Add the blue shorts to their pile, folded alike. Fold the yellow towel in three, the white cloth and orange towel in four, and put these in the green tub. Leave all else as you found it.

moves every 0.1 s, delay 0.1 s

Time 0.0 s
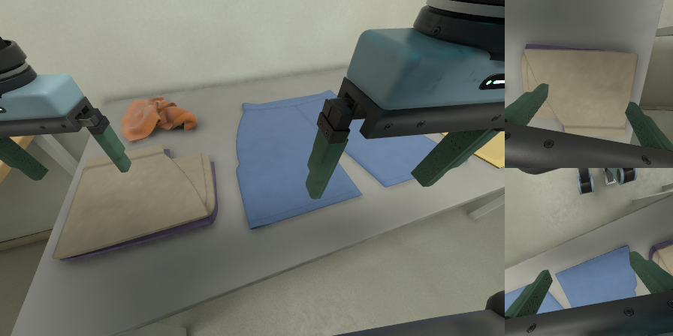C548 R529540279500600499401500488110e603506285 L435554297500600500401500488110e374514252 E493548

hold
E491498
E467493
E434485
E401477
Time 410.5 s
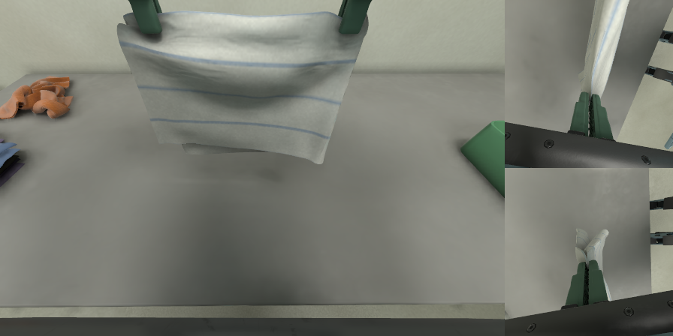C552 R524518312500600500501500400003e587488274 L472518312500600500500500400004e408497281 E500552

B499491500
B499490500
B499488500
B499486500
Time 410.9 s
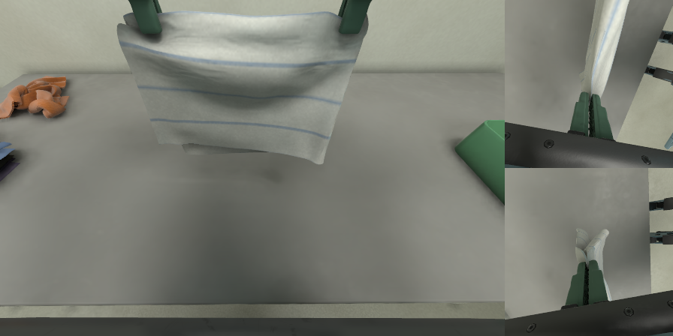C552 R524518312500600500501500400003e587488274 L472518312500600500500500400004e409497281 E500552

B499484500
B499482500
B499480500
B498479500
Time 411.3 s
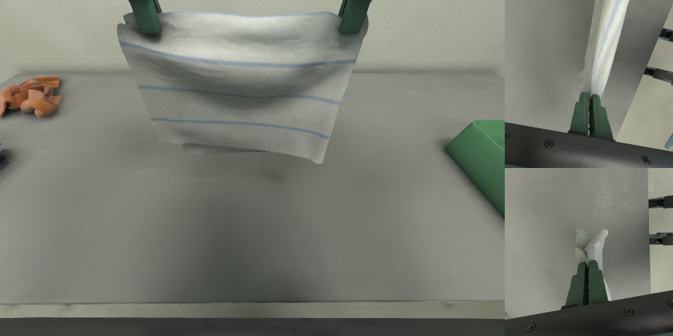C552 R524518312500600500501500400003e587488274 L472518312500600500500500400004e409497281 E500552

B498478500
B498476500
B498474500
B498473500
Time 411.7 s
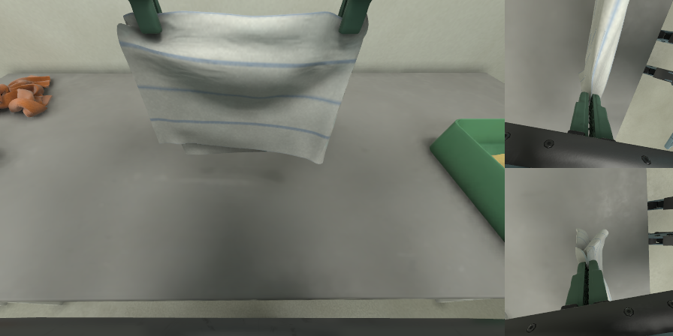C552 R524518312500600500501500400003e587488274 L472518312500600500500500400004e409497281 E500552

B498471500
B497470501
B497469501
B497468500
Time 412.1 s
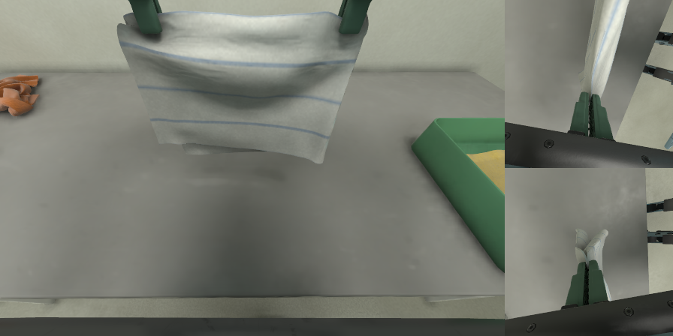C552 R524518312500600500501500400003e585488274 L472518312500600500500500400004e407497281 E500552

B497466500
B497465500
B497464500
B497464500
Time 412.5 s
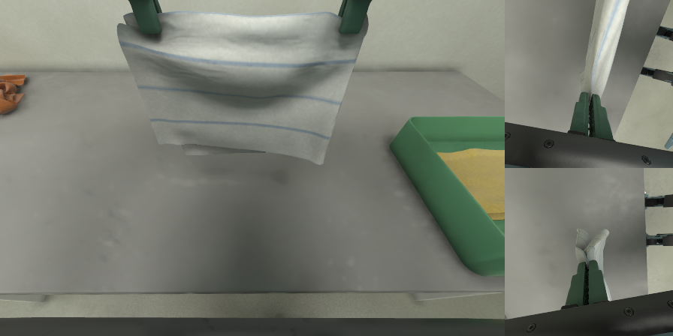C552 R524518312500600500501500400003e587488274 L472518312500600500500500400004e408497281 E500552

B497463500
B497461500
B497461500
B497460500
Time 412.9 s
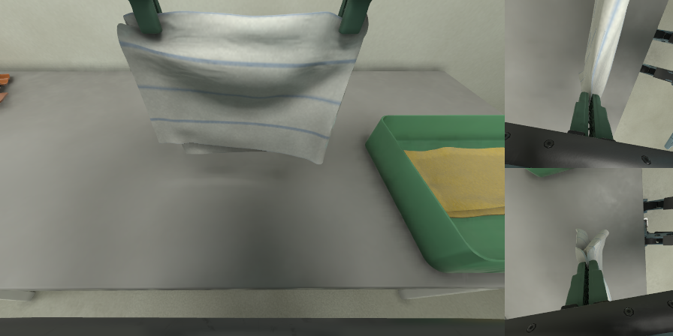C552 R524518312500600500501500400003e584488274 L472518312500600500500500400004e406497281 E500552

B497460500
B497460501
B497459501
B496459500
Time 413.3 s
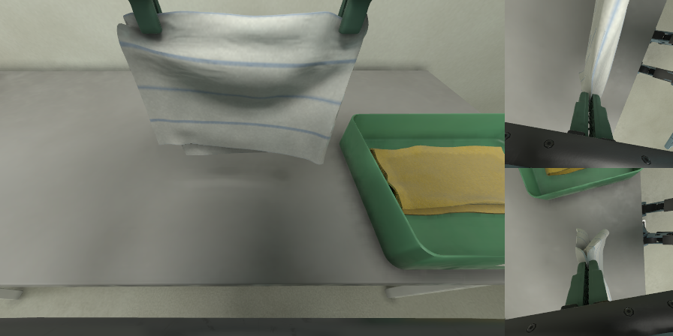C552 R524518312500600500501500400003e587488274 L472518312500600500500500400004e409497281 E500552

B496459500
B497459500
B497458500
B497458500
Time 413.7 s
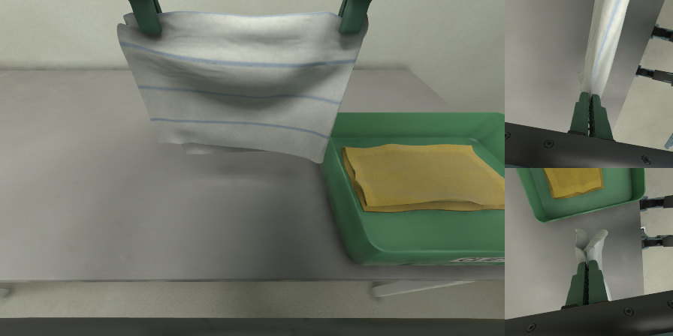C552 R524518312500600500501500400003e587488274 L472518312500600500500500400004e409497281 E500552

B496458500
B496459500
B497460500
B497460500
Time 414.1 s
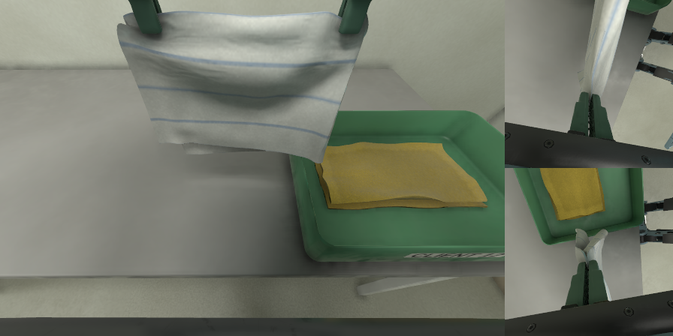C552 R524518312500600500501500400003e587488274 L472518312500600500500500400004e408497281 E500552

B497460500
B497461501
B497461501
B497462500
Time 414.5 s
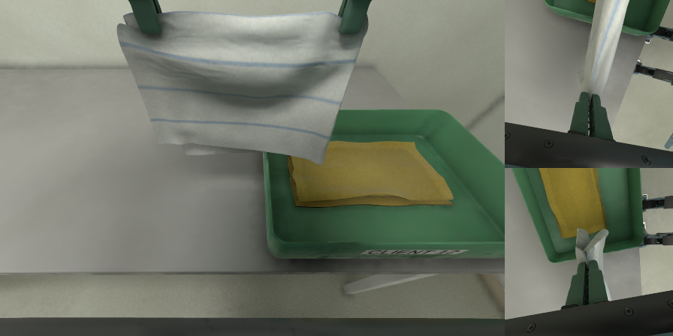C552 R524518312500600500501500400003e587488274 L472518312500600500500500400004e408497281 E500552

B497463500
B497464500
B497465500
B497466500
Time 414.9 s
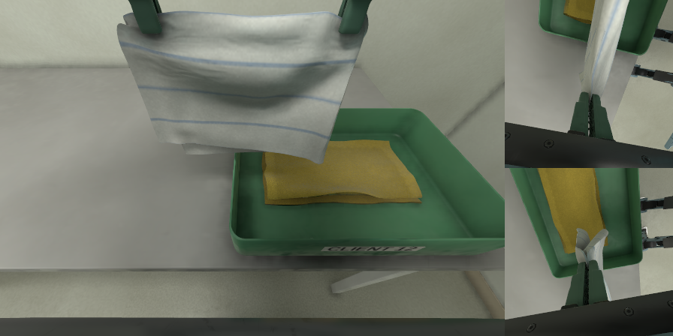C552 R524518312500600500501500400003e585488274 L472518312500600500500500400004e407497281 E500552

B497467500
B497469500
B497470500
B498471500
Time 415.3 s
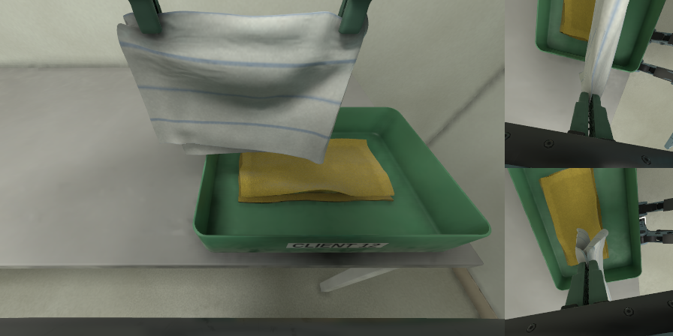C552 R524518312500600500501500400003e587488274 L472518312500600500500500400004e408497281 E500552

B498472500
B498473500
B498475500
B498477500
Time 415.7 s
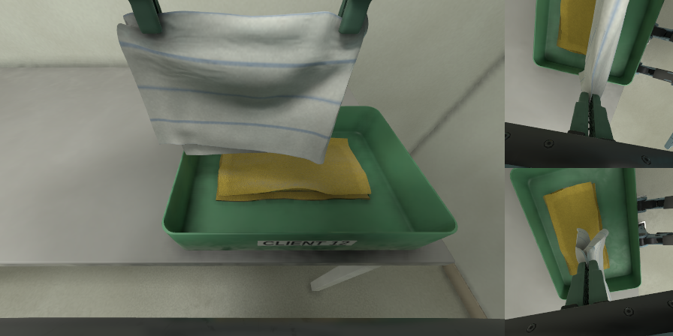C552 R524518312500600500501500400003e585488274 L472518312500600500500500400004e407497281 E500552

B498479500
B498480501
B499481501
B499483500
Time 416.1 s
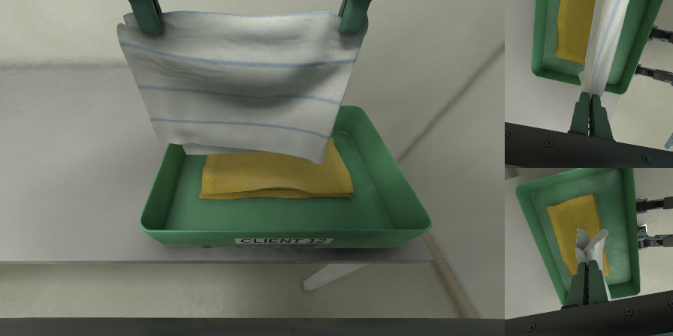C552 R524518312500600500501500400003e587488274 L472518312500600500500500400004e409497281 E500552

B499485499
B499487500
B499489500
B499491500
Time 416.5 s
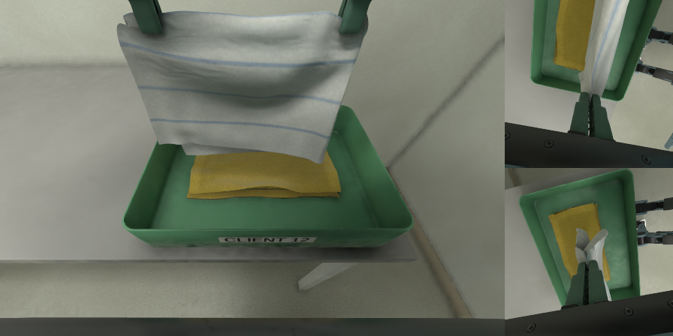C552 R524518312500600500501500400003e587488274 L472518312500600500500500400004e409497281 E500552

B499493500
B500494500
hold
B500498500
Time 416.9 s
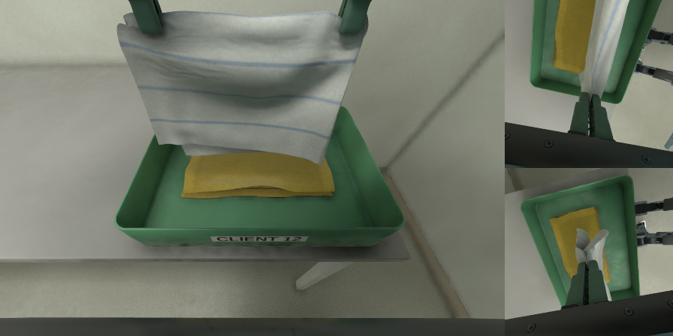C552 R524518312500600500501500400003e586488274 L472518312500600500500500400004e408497281 E500552

hold
hold
hold
hold
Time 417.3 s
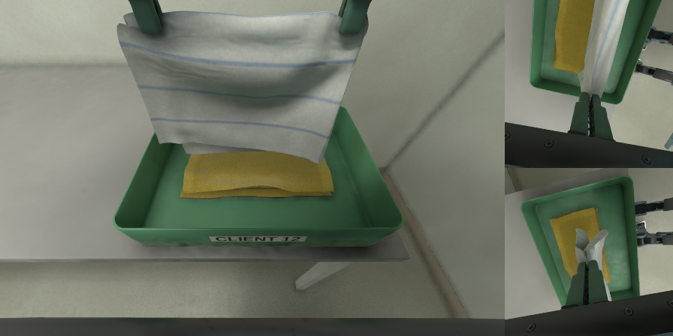C552 R524518312500600500501500400003e587488274 L472518312500600500500500400004e409497281 E500552

hold
hold
hold
hold
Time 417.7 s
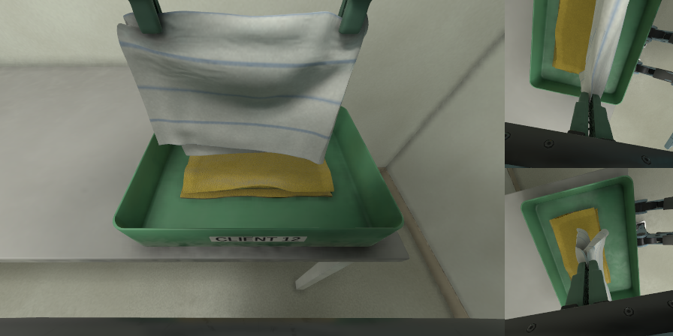C552 R524518312500600500501500400003e587488274 L472518312500600500500500400004e409497281 E500552

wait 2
R500501499 L500500499
R503504492497500500500 L503504492497500500500
R506508484493500500500 L505508484494500500500
R508513477490501500500 L507514478490500500500
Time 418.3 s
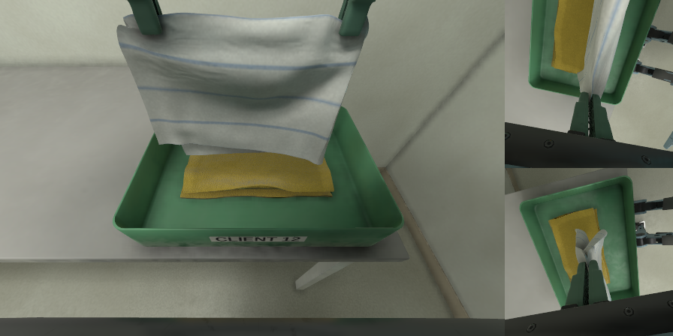C552 R526520309500600496501496400003e589489274 L473520308500600496500496400004e409498281 E500552

R508519474488501500500 L508518474487500500500
R507523474487500500500 L507522474486500500500
R505525476487500500500 L505524477487500500500
R502527479489500499500 L502528479490500500500
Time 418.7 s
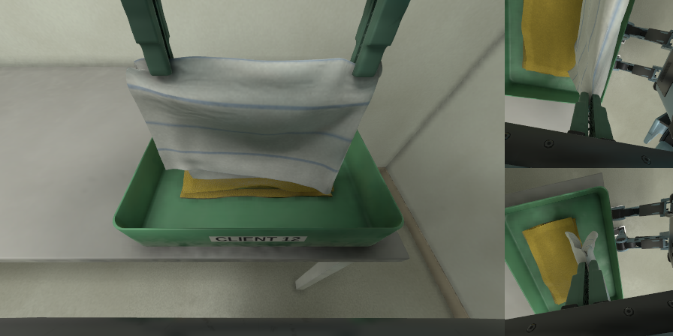C552 R528527299500598480500480402003e595494275 L475527299500598480500480402004e408503284 E500552

R501530482492500499500 L500530482493500500500
R500531491498500500500 L499531491498500500500e490513502
R500530502504500500500 L500530502503500500500e492510501
R500525516508500500500 L500526516508500500500e495508501
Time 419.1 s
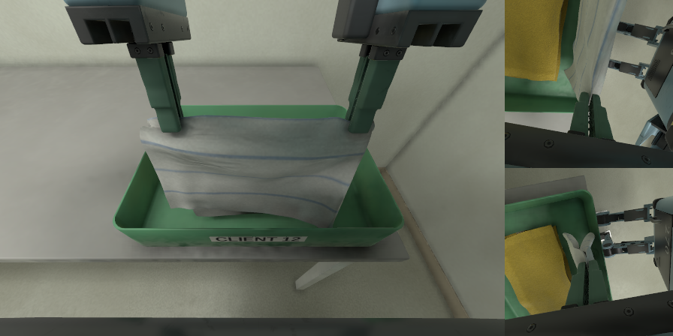C552 R529541293500596473500473404003e598500277 L475540293500596473500473404004e404510285 E500552

R500520527510500500500 L500521526511500500500
R500516533511500500500 L500515532511500500500
R500514534511500500500 L500513535510500500500
R500514532508500500500 L500515533508500500500
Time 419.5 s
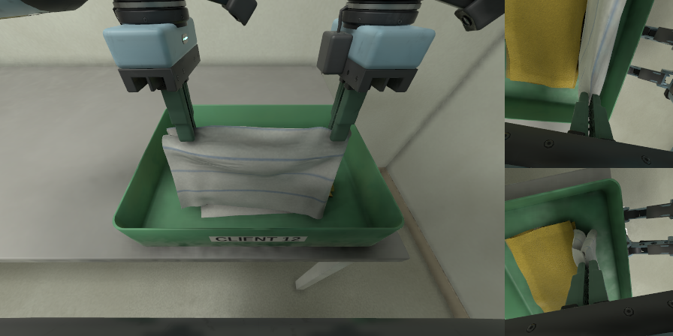C552 R529549304500599487500487401003e597502279 L476549304500599487500487401004e404512287 E500552

R500518529506501500500e496505505 L500518529506500500500
R500522527505500500500 L500522527505500500500
R499525525504500501500 L500525525504500500500
R499527524503500501500 L499527524504500500500
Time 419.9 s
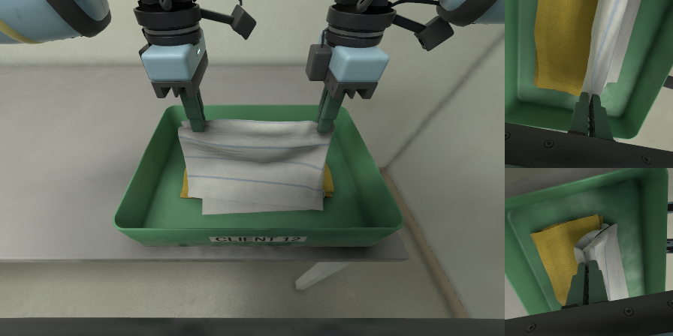C552 R529557317500600496500496400003e595506282 L476557317500600496500496400004e406517289 E500552

R500528524503500500500 L500528524503500500500
R500527524503500500500 L500528524502500500500
R500527524502500500500 L500527524502500500500e505510504
R500526524 L500526524
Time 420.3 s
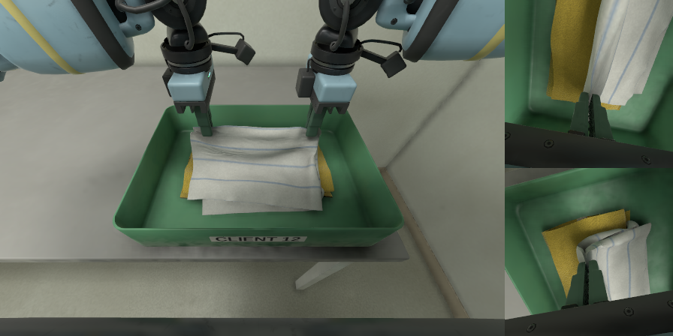C552 R529571328500600499500499400003e593513286 L476571328500600499500499400004e408523291 E500552

R500526524 L500526525
R500526525 L500526525
R500525524 L499525524
R500520519 L499520519
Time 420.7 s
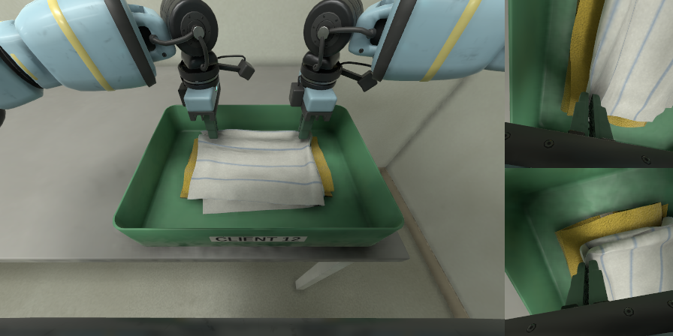C552 R529580338500600499500499400003e588520290 L476580337500600499500499400004e412529293 E500552

R500514512 L500513513
R500507506 L500506506
hold
hold
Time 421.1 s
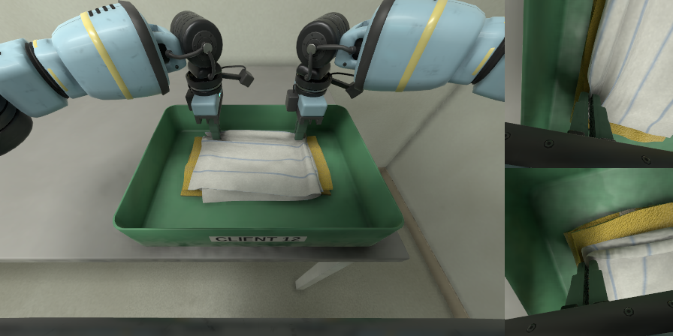C552 R529585342500600500500500400003e586522291 L476585342500600500500500400004e414531294 E500552

hold
hold
hold
R500494495 L500493495
R500485489 L500485489
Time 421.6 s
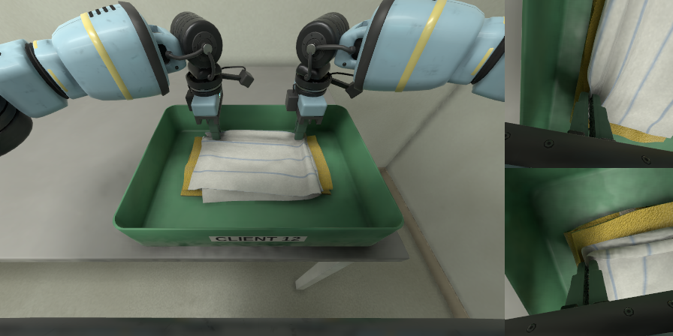C552 R528584341500600499500499400003e586521291 L475584341500600500500500400004e413530294 E500552

R501476482 L500476482
R501470477 L501470477
R500467474e511478489 L501467474
R500467474 L500468475
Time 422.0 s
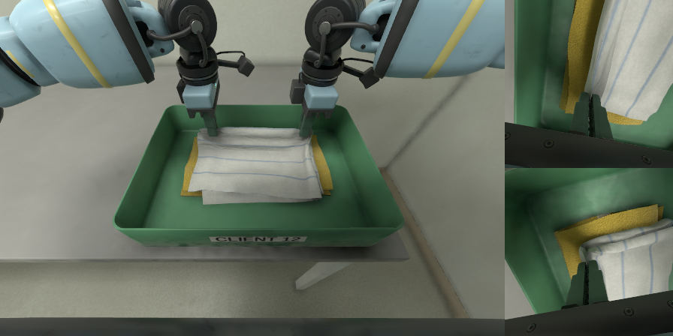C552 R529571331500600500500500400003e591515287 L476571331500600500500500400004e409524292 E500552

R500468475498500500500 L499468475498500500500
R500469475497500500500 L500468475496500500500
R500468475495500500500 L500467475495500500500
R501467475494500500500 L500468475495500500500
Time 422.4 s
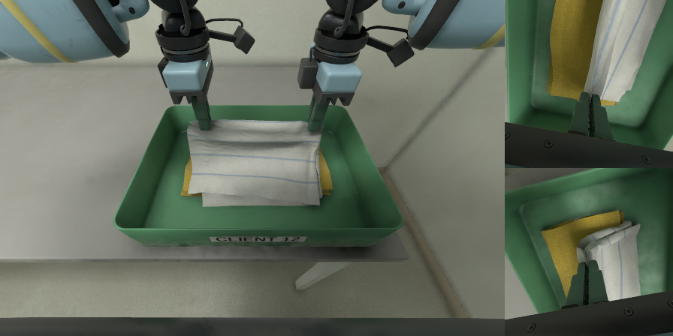C552 R529559322500600496500496400003e594507283 L475559322500600496500496400004e407518289 E500552

R500468475494500499500 L500468475494500500500e501483495
R500469474494500499500 L501469474494500500500e502483495
R500471473494500500500 L501471472493500500500e500484494
R501472471492500500500 L500472470492501500500e500487495
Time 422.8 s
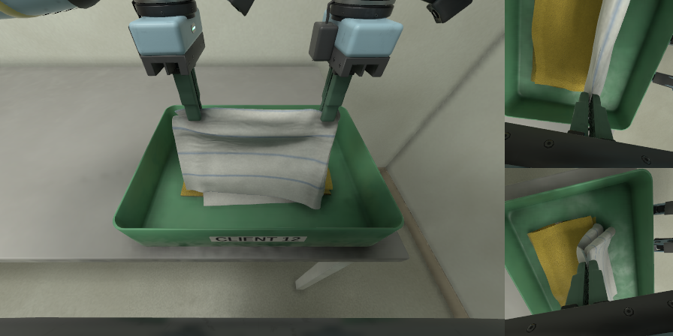C552 R529545310500599488500488401003e595501279 L476545310500599488500488401004e406511287 E500552

R500474469490500500500 L500473469490501500500
R500476467488500500500 L500477467488500500500
R500487465487500500500 L500487465487500500500
R501498465486500500500 L500498465486500500500
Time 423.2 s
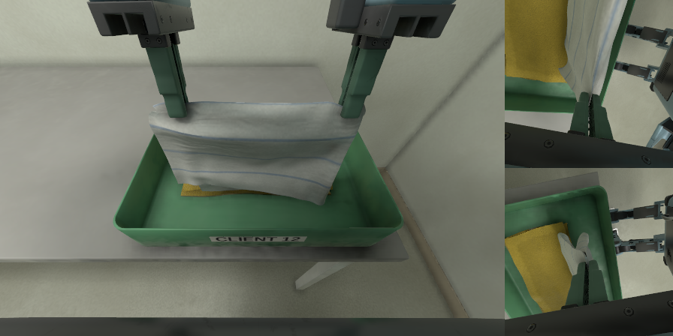C552 R528536296500596472500472404003e596499277 L476536296500596472500472404004e406508286 E500552

R501506471488500500500 L500505471488500500500
R500508479491500500500e504503499 L500508479491500500500
R500505489 L500506489e497501499
R500501497 L500502497498500500500e499499499
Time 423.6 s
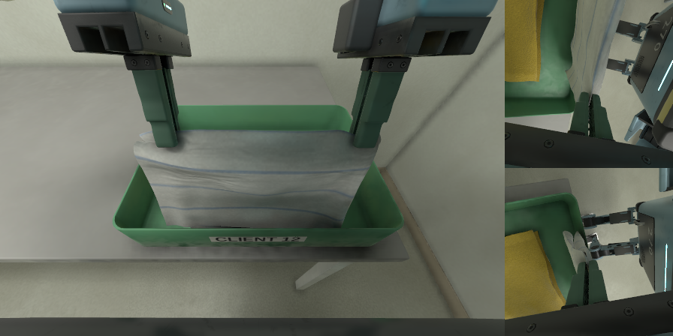C552 R529538287500592460500460408003e598500277 L476538287500592460500460408004e404510286 E500552

hold
R500501500499500500500
R500500500
hold
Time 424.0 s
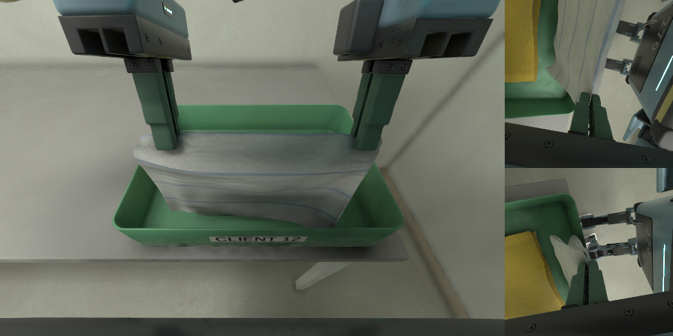C552 R529538287500591459500459409003e598500277 L476538287500591459500459409004e404510286 E500552

hold
hold
hold
hold
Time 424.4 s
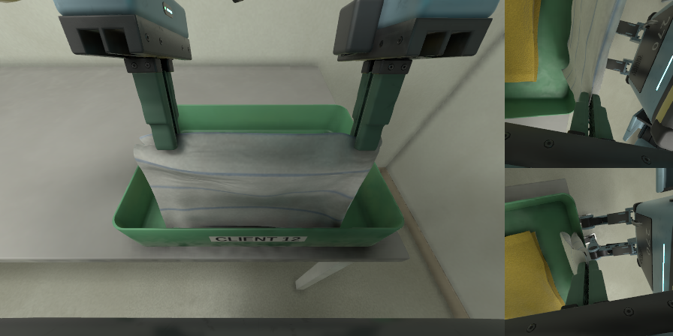C552 R529538287500591459500459409003e598500277 L476538287500591459500459409004e404510286 E500552

hold
hold
hold
hold
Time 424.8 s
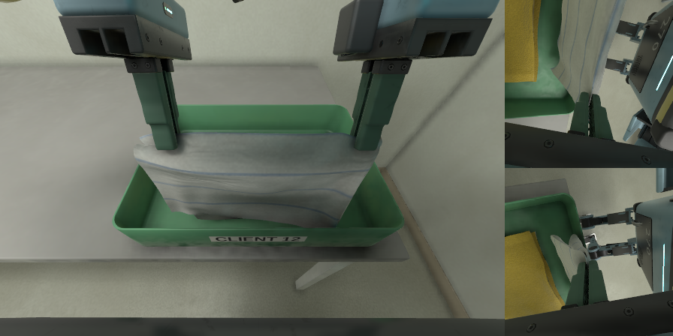C552 R529538287500591459500459409003e598500277 L476538287500591459500459409004e404510286 E500552

hold
hold
hold
hold
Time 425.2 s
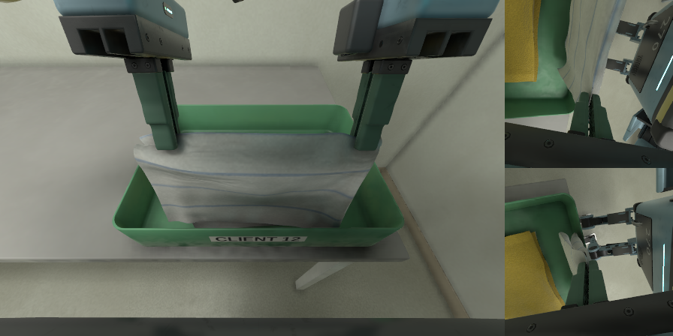C552 R529538287500591459500459409003e598500277 L476538287500591459500459409004e404510286 E500552

hold
hold
hold
hold
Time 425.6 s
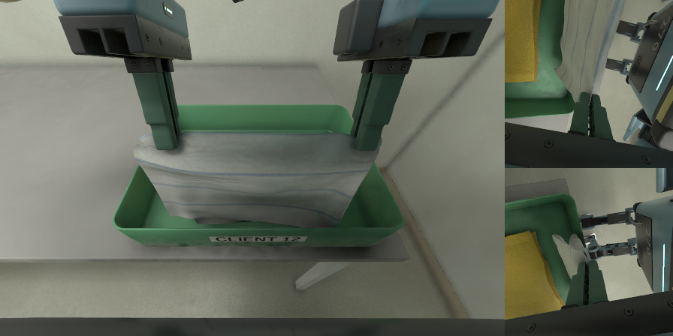C552 R529538287500591459500459409003e598500277 L476538287500591459500459409004e404510286 E500552

hold
hold
hold
hold
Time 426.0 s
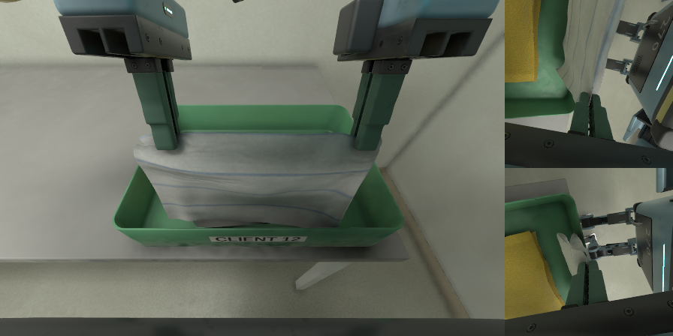C552 R529538287500591459500459409003e598500277 L476538287500591459500459409004e404510286 E500552

hold
hold
R500508496 L500508496
R500517495501500500500 L500517494
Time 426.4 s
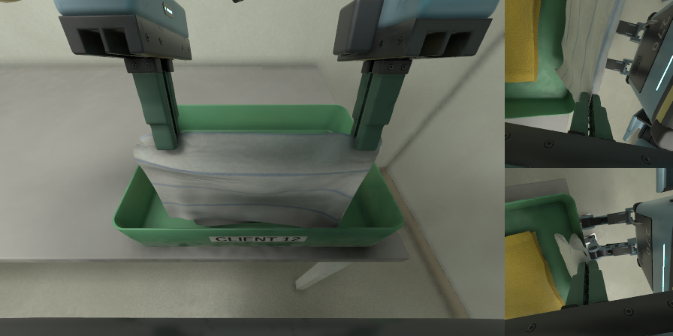C552 R529539286500591459500459409003e598500277 L476539286500591459500459409004e404510286 E500552

R500523502504500500500 L500522501504500500500
R500523512507500500500 L500523512508500500500
R500517522510500500500 L500518523511500500500
R500510530512500500500 L499511531512500500500
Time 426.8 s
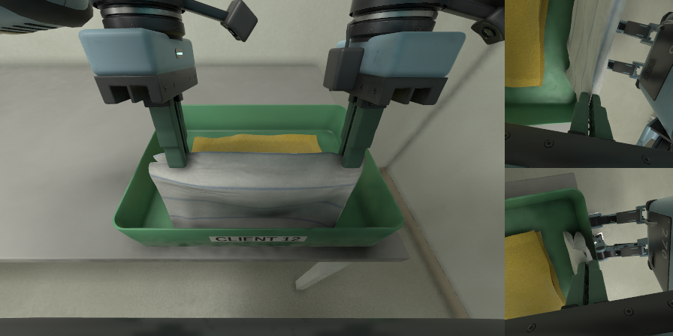C552 R529548290500595468500468405003e599503278 L476548290500595469500469405004e403514286 E500552

R499505535513500500500 L500505535512500500500e503496500
R499503536513500500500 L500503535512500500500
R500503535513500500500 L500502535513500500500
R500504533512500500500 L500504533512500500500
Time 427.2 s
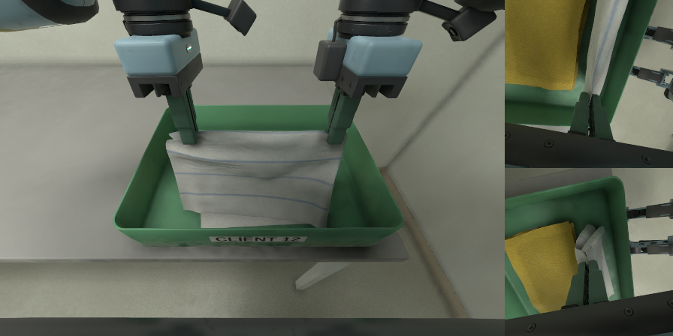C552 R529550305500599486500486401003e597503279 L476550305500599486500486401004e404513287 E500552

R500508530509500500500 L500508530509500501500
R500514528505500500500 L500513528506499500500
R500521526504500500500 L500520526504499500500
R500525524504501500500 L499526524503500500500
